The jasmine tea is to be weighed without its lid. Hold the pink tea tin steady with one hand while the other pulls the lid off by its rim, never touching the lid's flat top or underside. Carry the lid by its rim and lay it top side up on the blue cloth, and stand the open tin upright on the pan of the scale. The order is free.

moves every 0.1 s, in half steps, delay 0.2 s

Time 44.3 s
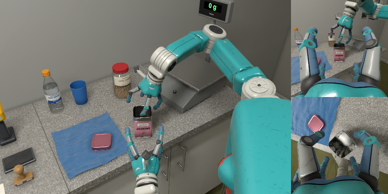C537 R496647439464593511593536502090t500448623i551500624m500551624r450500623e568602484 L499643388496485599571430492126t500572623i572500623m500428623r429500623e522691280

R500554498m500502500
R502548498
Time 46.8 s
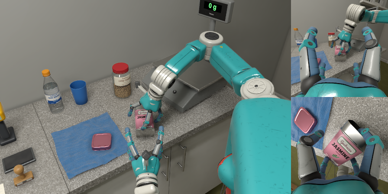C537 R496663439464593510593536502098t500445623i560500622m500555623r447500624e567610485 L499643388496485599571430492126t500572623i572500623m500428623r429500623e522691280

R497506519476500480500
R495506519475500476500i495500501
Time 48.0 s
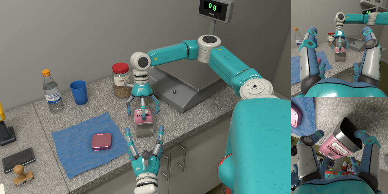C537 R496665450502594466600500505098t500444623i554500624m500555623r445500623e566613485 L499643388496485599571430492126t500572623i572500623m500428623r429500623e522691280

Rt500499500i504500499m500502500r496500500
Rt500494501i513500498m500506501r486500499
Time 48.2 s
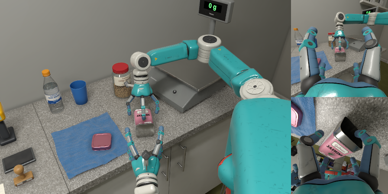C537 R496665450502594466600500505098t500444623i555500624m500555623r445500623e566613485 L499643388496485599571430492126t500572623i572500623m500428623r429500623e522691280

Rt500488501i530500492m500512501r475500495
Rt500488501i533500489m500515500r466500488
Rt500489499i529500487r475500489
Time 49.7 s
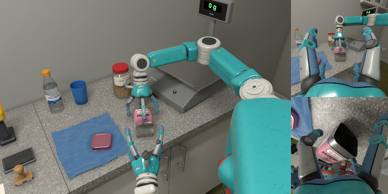C537 R496670454503593463600500508099t500444623i596500609m500557623r405500610e566616486 L499643388496485599571430492126t500572623i572500623m500428623r429500623e522691280

R500510502t500500499i501500499m500498500r498500498
Rt500507500i500500499m500491500r498500499
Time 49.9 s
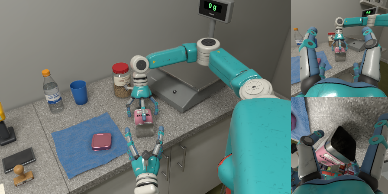C537 R496672455503593463600500509097t500445624i596500609m500555623r405500610e566617486 L499643388496485599571430492126t500572623i572500623m500428623r429500623e522691280

Rt500500499m500508500r498500498
Ri502500498r497500497
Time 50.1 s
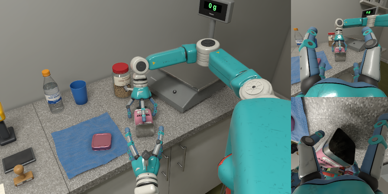C537 R496674455503593463600500509085t500447624i596500609m500545623r407500611e566617486 L499643388496485599571430492126t500572623i572500623m500428623r429500623e522691280

Rt500499500i502500498m500499500r498500498
Rt500508500m500489500
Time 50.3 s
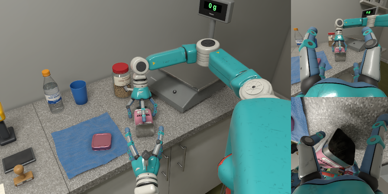C537 R496674455503593463600500509085t500449623i594500610m500547623r406500610e566617486 L499643388496485599571430492126t500572623i572500623m500428623r429500623e522691280

R502498500t500513500
Rt500512500m500488500
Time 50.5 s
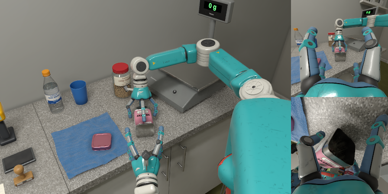C537 R496674455503593463600500509089t500448623i594500611m500550623r404500609e566617486 L499643388496485599571430492126t500572623i572500623m500428623r429500623e522691280

Rt500508500m500489500
Rt500500499m500497499
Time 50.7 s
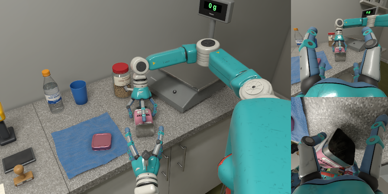C537 R496674455503593463600500509076t500454623i593500611m500543624r404500608e566617486 L499643388496485599571430492126t500572623i572500623m500428623r429500623e522691280

Rt500505499i502500498m500491498r502500502
Rt500510498i499500501m500486496r505500504
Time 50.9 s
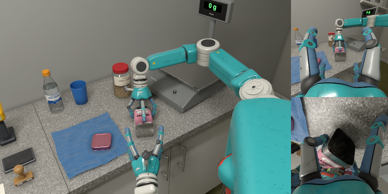C537 R496674455503593463600500509071t500456623i593500611m500540624r404500608e566617486 L499643388496485599571430492126t500572623i572500623m500428623r429500623e522691280

Rt500512498i496500503m500484496
Rt500513498i495500504m500484496r505500504
Ri495500504r505500504
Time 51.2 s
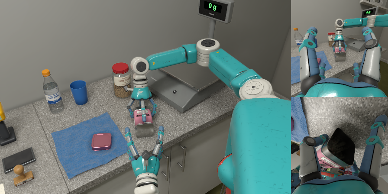C537 R496674455503593463600500509069t500457623i592500612m500539623r406500611e566617486 L499643388496485599571430492126t500572623i572500623m500428623r429500623e522691280

Ri495500504r505500504
Rr506500504
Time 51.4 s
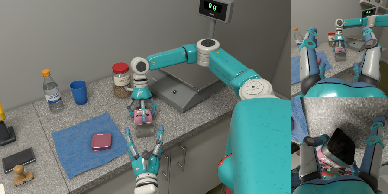C537 R496674455503593463600500509069t500457623i589500614m500539623r409500613e566617486 L499643388496485599571430492126t500572623i572500623m500428623r429500623e522691280

hold
hold
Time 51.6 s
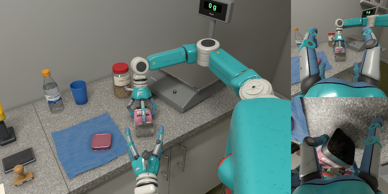C537 R496674455503593463600500509069t500458623i587500616m500539623r411500614e566617486 L499643388496485599571430492126t500572623i572500623m500428623r429500623e522691280

Rm500483496r506500504
hold
hold
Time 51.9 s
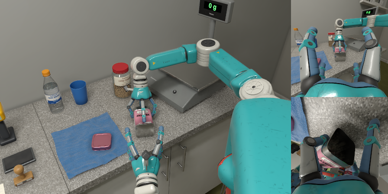C537 R496674455503593463600500509069t500458623i585500617m500539623r412500615e566617486 L499643388496485599571430492126t500572623i572500623m500428623r429500623e522691280

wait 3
R502494500504500499500
R502488500510500500500
R502478498521500502500
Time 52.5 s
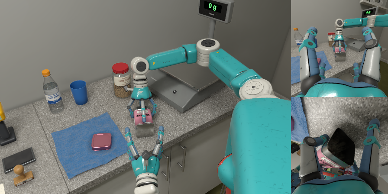C537 R496674455503593463600500509069t500458623i585500617m500539623r412500615e566617486 L499643388496485599571430492126t500572623i572500623m500428623r429500623e522691280

R501470496529500503500
R501466496533500504500
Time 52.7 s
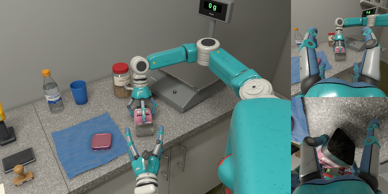C537 R496672455503594467600500509069t500458623i585500618m500539623r412500615e566617486 L499643388496485599571430492126t500572623i572500623m500428623r429500623e522691280

R501464496537500503500r506500503
R502462498537500503500
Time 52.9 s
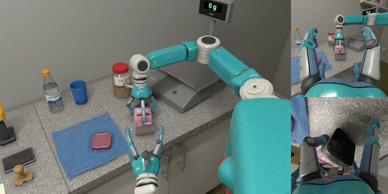C537 R496669455501598482600500509069t500458623i585500618m500539623r415500617e565613485 L499643388496485599571430492126t500572623i572500623m500428623r429500623e522691280

R502460498537500503500r506500503
R502462500537500503500r506500503
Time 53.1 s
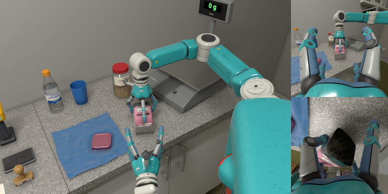C537 R496665455500600496600500509069t500458623i585500618m500539623r418500619e563610484 L499643388496485599571430492126t500572623i572500623m500428623r429500623e522691280

R500462500537500503500
R500462502537500503500
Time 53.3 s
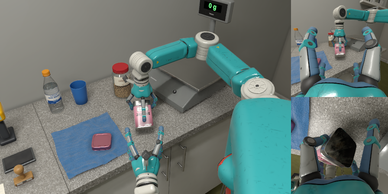C537 R496662455499600507600500509069t500458623i585500618m500539623r420500620e562609484 L499643388496485599571430492126t500572623i572500623m500428623r429500623e522691280

R502462502535500503500
R502464502535500503500
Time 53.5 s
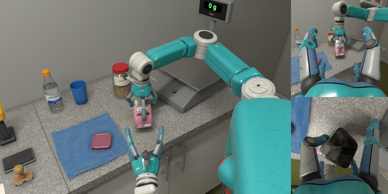C537 R496658456498598521600500508069t500458623i585500618m500539623r423500621e560607482 L499643388496485599571430492126t500572623i572500623m500428623r429500623e522691280

R502464500533500502500e476472482
R500472500525500501500e483472485
